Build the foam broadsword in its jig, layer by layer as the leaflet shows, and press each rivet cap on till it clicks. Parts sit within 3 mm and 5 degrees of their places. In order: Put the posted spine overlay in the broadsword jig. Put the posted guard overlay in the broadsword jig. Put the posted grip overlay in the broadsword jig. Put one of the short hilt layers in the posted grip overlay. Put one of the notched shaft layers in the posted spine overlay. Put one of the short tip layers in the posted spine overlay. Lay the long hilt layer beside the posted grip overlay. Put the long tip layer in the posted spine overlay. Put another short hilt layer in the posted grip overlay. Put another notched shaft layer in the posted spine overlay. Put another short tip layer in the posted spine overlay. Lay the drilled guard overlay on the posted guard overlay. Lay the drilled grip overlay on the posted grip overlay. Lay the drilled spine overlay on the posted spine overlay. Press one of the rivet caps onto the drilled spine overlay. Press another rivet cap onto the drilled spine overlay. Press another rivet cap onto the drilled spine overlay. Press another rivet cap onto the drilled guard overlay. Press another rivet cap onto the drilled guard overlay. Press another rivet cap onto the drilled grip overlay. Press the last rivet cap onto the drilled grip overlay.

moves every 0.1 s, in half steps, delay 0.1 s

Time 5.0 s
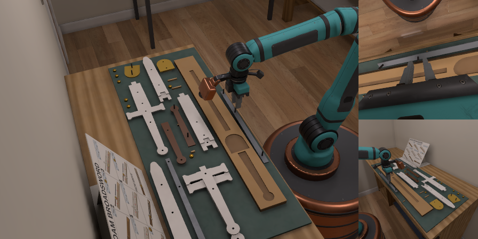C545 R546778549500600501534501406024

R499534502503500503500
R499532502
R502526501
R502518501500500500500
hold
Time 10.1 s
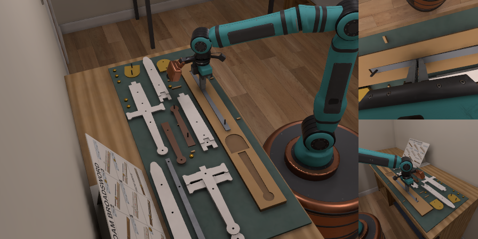C545 R514784587500600497534497406004

R501502503504500502500
R502502501
R503504499
hold
hold
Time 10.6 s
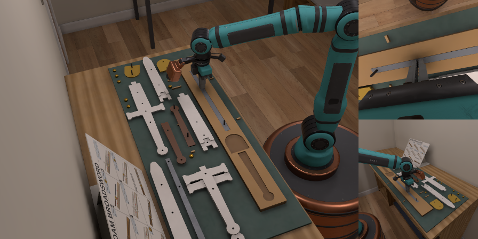C545 R513785588499600499534500406004

R503500499500500500519
hold
hold
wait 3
R503480499
R500460500500504500500
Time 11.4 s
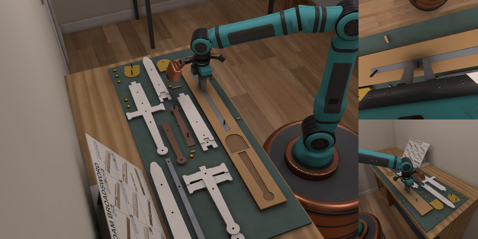C545 R513785588499600499534500406023

R489442504500526500500
R474438510500552500500
R454450519500574500500
R440464526500584500500
R430480530500588500500
